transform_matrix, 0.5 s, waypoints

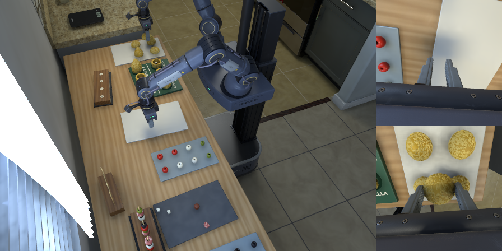R 385 -412 105, 0 0 -100, -1 -100 0, 55. L 560 241 98, 0 0 -100, 3 -100 0, 22. Base. Camera 718 1142 1191, -23 -59 -78, -93 36 0
right matrix: 1.000 -0.009 0.003 0.385 -0.009 -1.000 0.000 -0.412 0.003 0.000 -1.000 0.105; gripper: 0.055
left matrix: 0.999 0.032 -0.003 0.560 0.032 -1.000 -0.002 0.241 -0.003 0.002 -1.000 0.098; gripper: 0.022
base: 0.000 0.000 0.000

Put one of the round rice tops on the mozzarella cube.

right matrix: 1.000 -0.009 0.002 0.385 -0.009 -1.000 0.001 -0.412 0.002 -0.001 -1.000 0.105; gripper: 0.053
left matrix: 0.997 0.077 0.000 0.644 0.077 -0.997 -0.004 0.424 0.000 0.004 -1.000 0.071
